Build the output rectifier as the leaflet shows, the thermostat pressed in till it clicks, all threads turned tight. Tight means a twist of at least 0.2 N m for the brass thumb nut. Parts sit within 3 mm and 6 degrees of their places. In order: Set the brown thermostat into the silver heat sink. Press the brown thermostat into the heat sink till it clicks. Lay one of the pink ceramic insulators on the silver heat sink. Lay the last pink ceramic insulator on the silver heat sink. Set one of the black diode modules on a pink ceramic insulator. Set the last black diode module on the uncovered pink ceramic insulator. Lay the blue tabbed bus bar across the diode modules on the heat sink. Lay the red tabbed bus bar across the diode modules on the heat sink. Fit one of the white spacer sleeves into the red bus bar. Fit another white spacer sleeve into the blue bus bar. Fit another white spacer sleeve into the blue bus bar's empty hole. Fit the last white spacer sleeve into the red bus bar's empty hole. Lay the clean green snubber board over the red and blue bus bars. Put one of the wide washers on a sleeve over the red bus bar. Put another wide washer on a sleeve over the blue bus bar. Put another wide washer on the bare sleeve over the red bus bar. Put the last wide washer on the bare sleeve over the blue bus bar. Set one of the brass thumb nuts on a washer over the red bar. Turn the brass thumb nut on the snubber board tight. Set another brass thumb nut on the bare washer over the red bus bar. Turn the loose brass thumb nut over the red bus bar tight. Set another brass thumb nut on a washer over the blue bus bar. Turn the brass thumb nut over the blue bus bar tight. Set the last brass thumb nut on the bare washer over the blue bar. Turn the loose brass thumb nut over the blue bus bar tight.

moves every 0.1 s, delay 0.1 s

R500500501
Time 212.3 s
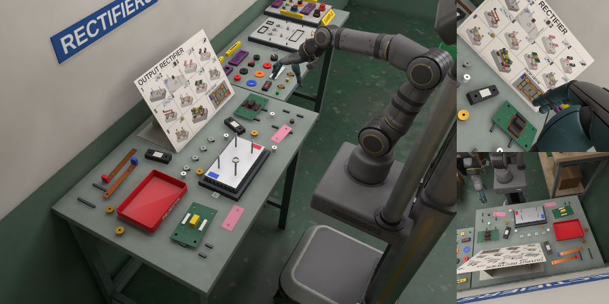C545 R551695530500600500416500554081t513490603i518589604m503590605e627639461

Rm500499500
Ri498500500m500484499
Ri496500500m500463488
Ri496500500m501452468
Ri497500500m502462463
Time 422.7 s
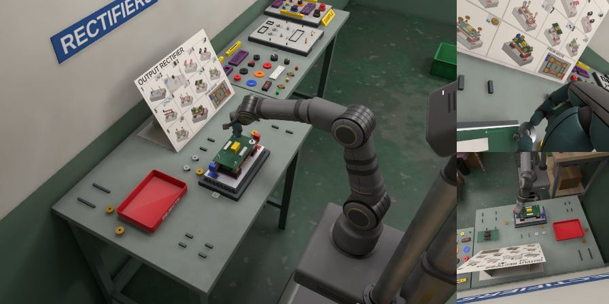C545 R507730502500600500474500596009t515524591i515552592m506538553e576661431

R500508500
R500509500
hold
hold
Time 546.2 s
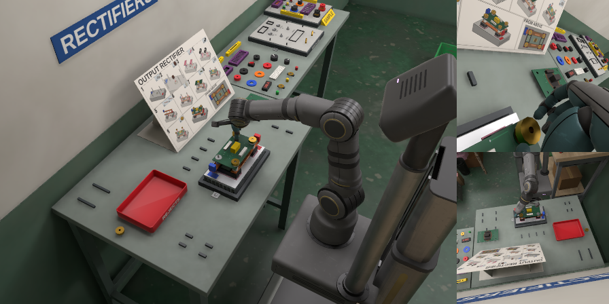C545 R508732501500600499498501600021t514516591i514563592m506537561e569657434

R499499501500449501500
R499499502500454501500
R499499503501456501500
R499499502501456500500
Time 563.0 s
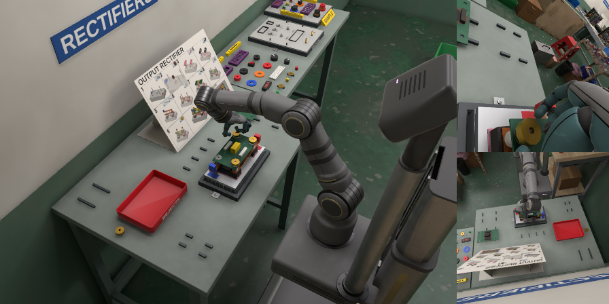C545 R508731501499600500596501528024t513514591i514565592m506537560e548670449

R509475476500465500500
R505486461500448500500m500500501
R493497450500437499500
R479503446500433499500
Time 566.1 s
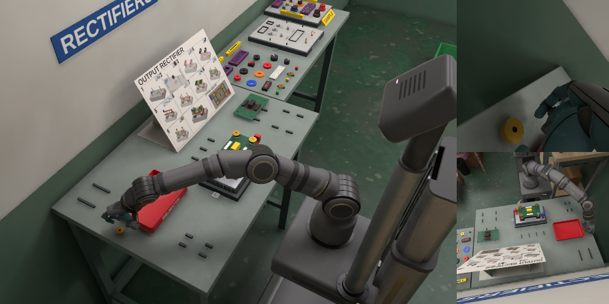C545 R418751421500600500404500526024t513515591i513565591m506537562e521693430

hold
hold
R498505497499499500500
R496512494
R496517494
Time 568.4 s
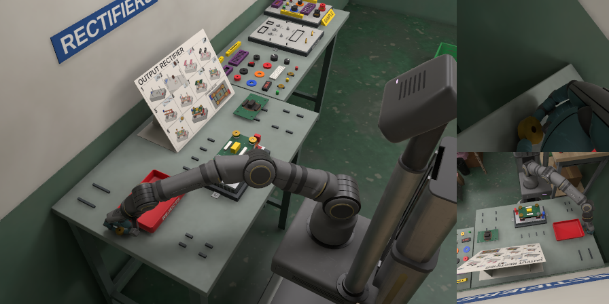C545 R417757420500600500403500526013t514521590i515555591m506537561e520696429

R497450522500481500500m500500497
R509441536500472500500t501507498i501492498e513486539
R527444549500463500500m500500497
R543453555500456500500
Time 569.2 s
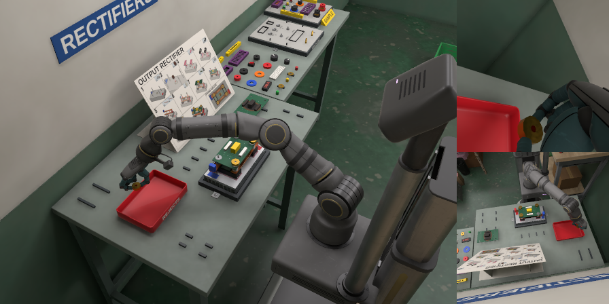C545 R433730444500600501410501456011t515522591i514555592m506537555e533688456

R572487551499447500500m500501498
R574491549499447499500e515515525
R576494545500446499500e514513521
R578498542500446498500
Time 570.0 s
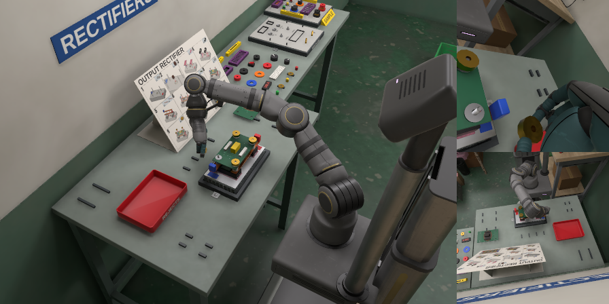C545 R482725474498600500510500401012t515522591i514555592m506538552e549693475

hold
R503501500
hold
hold
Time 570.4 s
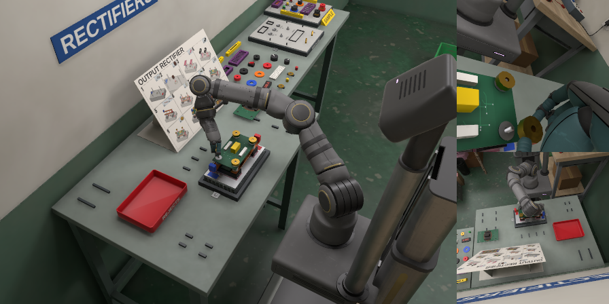C545 R489726475500600500527500404012t515522591i514555592m506538552e553692476

hold
hold
R500500499
hold
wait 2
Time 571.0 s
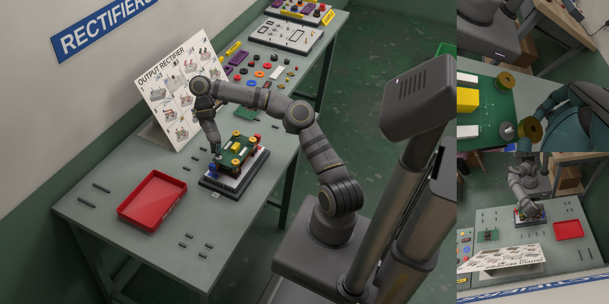C545 R489726475500600500527500404012t515522591i514555592m506538552e553692476

hold
R502501500
R503503500
R504504500
R504504499
R504505499
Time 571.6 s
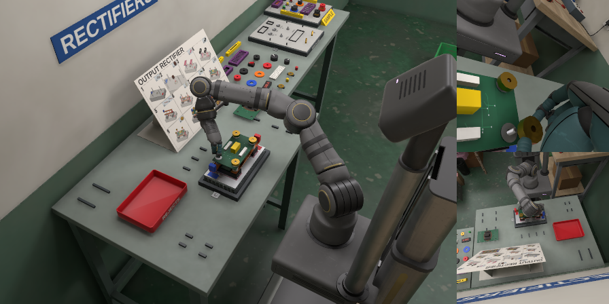C545 R490727475500600500526500404012t515522591i514555592m506538552e554692477

R504505499
R504505500
R502505500
R501506500
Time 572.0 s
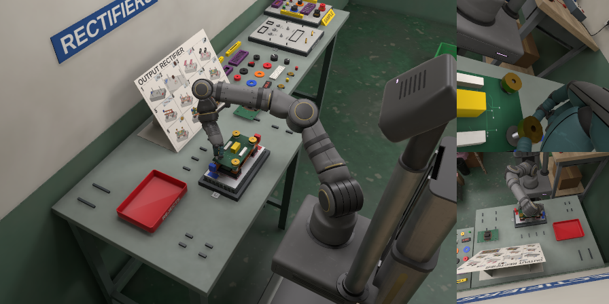C545 R491729474500600500526500404012t515522591i514555592m506538552e556691478

R500506500
R500506501
R500507500
hold
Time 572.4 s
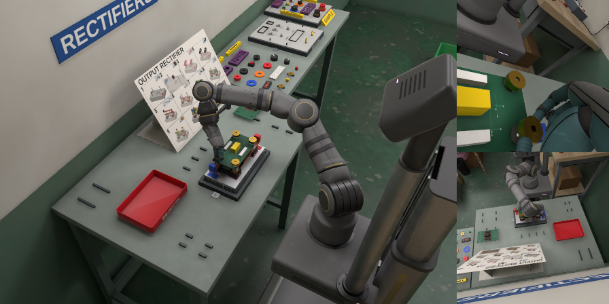C545 R492731474500600500526500404012t515522591i514555592m506538552e556692478

hold
hold
R500501500500514500500t499507497i502491496
R500501500500529500500t499508497
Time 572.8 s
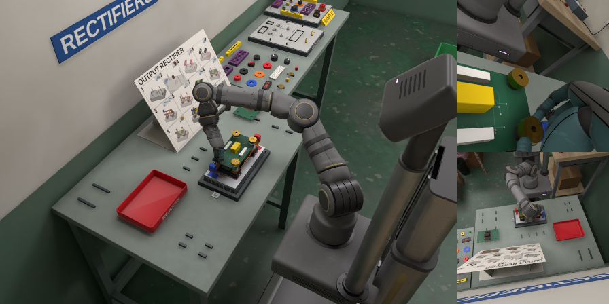C545 R492732474500600500526500404012t515522591i515555592m506538552e556692478

R501500501500548500500e544484505
R500500501500560500500
R500500501500568500500
R500500501500570500500
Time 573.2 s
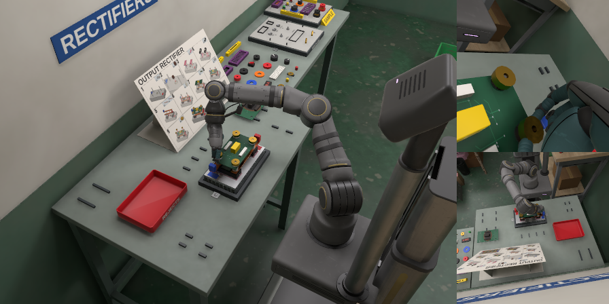C545 R492732475500600500481500402012t513522591i515555591m506538552e568688479

R501500500500571501500
R501500500500571501500
R501500500500571501500
R501499500500570500500
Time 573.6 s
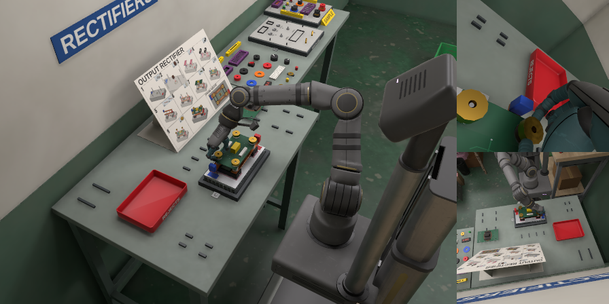C545 R492732475500600501415501448012t512522591i515555592m506538552e586673467

R501500501500565500500t503508496i501490495e490462417
R501501500500560500500e484475430
R501502500500556500500
R501502500500553500500
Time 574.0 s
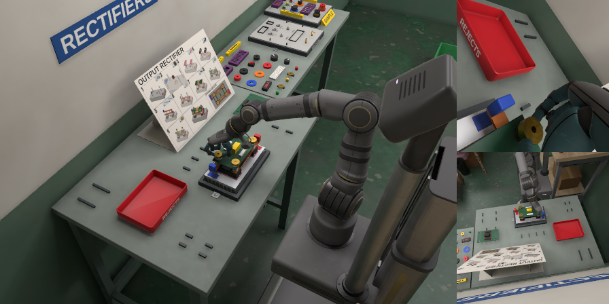C545 R492732475501600500403501523012t513522591i515555592m506538552e585659440

R501502500500551500500
R500501500500540501500
R500500500501525501500
hold
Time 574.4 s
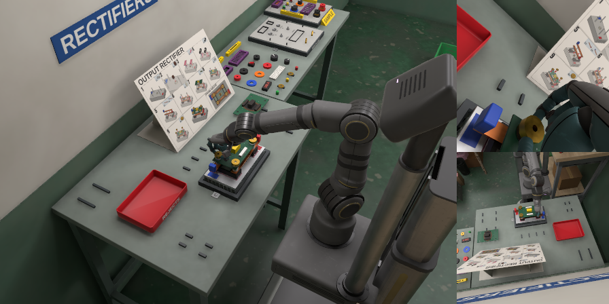C545 R492732475501600499432501573011t514523590i515555591m506538552e579656430

hold
hold
Rt501507498i502491496
R500500500500498500500t501503499i501495498
R500499501500494500500t500499500i500499500e504501506
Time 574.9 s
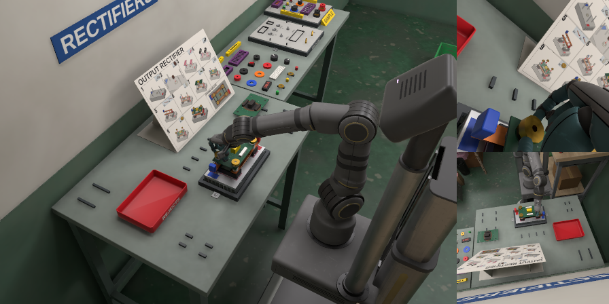C545 R492732475500600500439500579011t514523590i515555591m506538552e579656430

R499498501500483500500i500501500
R499497501500470499500t499498500i499501500
R499496501500457500500t499498500i500502500
R499495501500449500500t499496500i500503500
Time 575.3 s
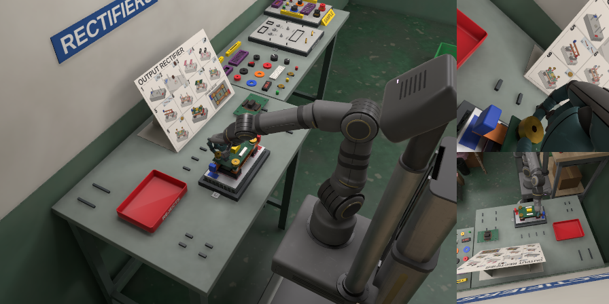C545 R492732475501600500427500568014t515521591i514557592m506538552e581657432

R498496501500443501500t499495500i499505500m500499504
R499500501500439500500t500497500m500499505
R499503501500436500500
R499504501500434499500i500501500m500500505
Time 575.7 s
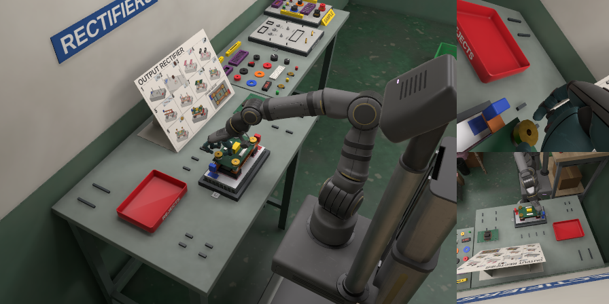C545 R492730475500600500401500511020t513517591i514561592m506537555e590663451

R499503500500434500500m500500505
R499502500500434500500
R499501499500434500500
R500501499500434500500
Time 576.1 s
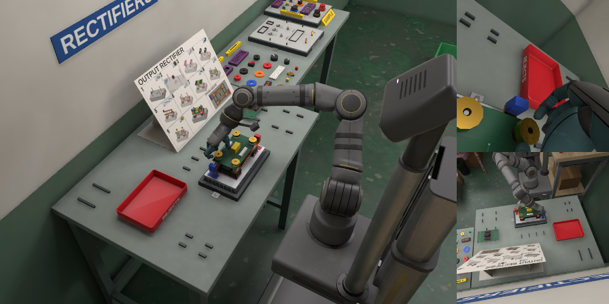C545 R492731475500600500421500438021t514517591i514562592m506537561e586682476

R500501499501435500500m500500501e440532513
R501501499501435500500
R501501499502435500500
R501501499502435500500e444506483
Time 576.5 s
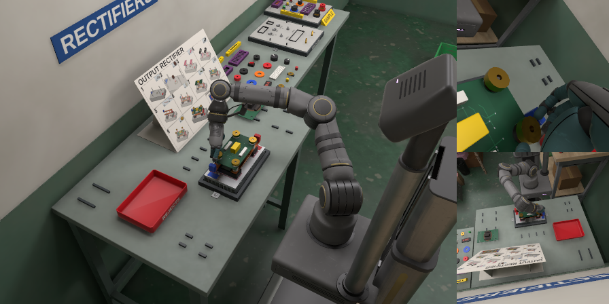C545 R492732475499600501487500401021t514517591i514562592m506537562e567694483

R501500499502450500500
R500498499502471500500
hold
hold
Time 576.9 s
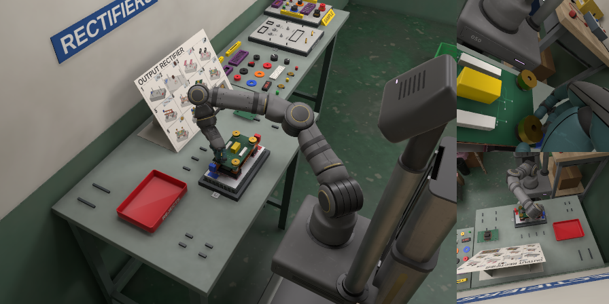C545 R492732474498600501548502412021t514517591i514562592m506537562e552696478

hold
Rt500501500i500499500e501494498
R501499500t501505500i501495500
R501499500500501500500e502491496
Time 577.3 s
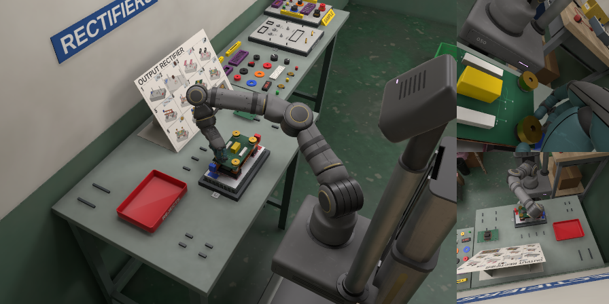C545 R492732474498600502549503413020t514517591i514562592m506537562e552695478

R501499500500504500500t500504500i500495500e503493498
R500499500499512499500t499499500i500495500e507493499
R500499500499523499500t499497500i500495500
R500500501498541500500t500500499i500498499
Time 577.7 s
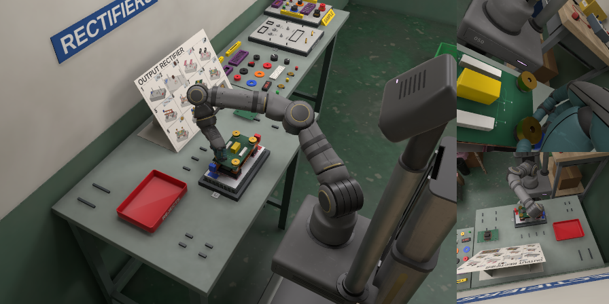C545 R492732474499600502545502411015t514520591i514557592m506537562e553692477

R500500502498558500500t501505498i501496497m500500498
R500499502498569500500t501509497i501493496m500500497
R500499502498573500500t501508498e563468491
R500498502499574500500t501508498i502491497m500500497
